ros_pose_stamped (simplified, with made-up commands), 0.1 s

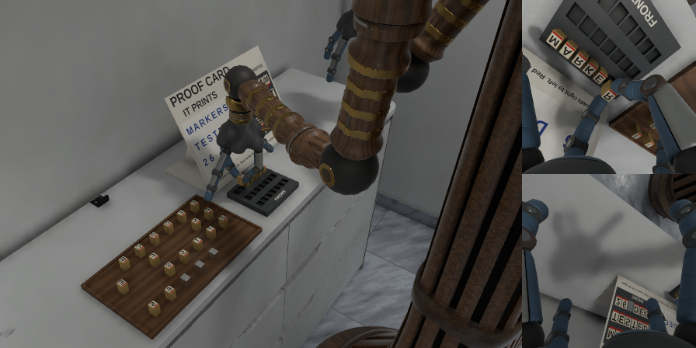R 568 -350 1122, 0 0 -100, 0 100 0, 195, tips 0 -110 179, 109 0 179, 0 109 179, -109 0 179. L 539 142 964, -1 2 -100, -98 -20 0, 17, tips 0 18 179, 139 0 164, 0 -18 179, -137 0 165. Camera -300 833 1826, 58 -53 -62, -67 -74 1
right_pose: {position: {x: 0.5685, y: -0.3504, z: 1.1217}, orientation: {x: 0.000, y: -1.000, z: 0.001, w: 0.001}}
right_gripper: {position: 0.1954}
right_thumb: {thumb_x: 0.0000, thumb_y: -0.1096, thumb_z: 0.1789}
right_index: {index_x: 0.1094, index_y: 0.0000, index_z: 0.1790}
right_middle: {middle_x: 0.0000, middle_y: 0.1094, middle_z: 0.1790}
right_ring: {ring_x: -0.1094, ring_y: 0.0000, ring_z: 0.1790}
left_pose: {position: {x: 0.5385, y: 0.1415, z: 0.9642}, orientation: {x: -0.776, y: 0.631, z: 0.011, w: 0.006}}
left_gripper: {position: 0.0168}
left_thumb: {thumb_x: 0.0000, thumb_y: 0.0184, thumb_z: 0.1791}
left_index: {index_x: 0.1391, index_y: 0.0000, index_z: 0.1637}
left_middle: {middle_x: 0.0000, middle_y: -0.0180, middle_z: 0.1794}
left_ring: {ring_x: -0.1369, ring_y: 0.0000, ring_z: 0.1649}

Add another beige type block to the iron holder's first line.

right_pose: {position: {x: 0.5685, y: -0.3506, z: 1.1216}, orientation: {x: 0.001, y: -1.000, z: 0.001, w: 0.001}}
left_pose: {position: {x: 0.5389, y: 0.1408, z: 0.9535}, orientation: {x: -0.776, y: 0.631, z: 0.010, w: 0.006}}
left_gripper: {position: 0.0024}
left_thumb: {thumb_x: 0.0000, thumb_y: 0.0168, thumb_z: 0.1780}
left_index: {index_x: 0.1406, index_y: 0.0000, index_z: 0.1630}
left_middle: {middle_x: 0.0000, middle_y: -0.0144, middle_z: 0.1778}
left_ring: {ring_x: -0.1366, ring_y: 0.0000, ring_z: 0.1651}
